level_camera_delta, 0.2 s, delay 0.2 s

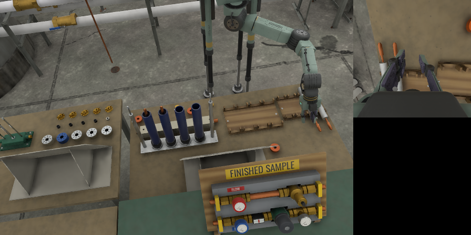R 508 1217 845, 12 98 -14, -99 11 -7, 34. Base. Camera 2007, -11 79 60, 99 13 0

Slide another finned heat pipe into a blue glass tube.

R560530487517495494500 B500500500
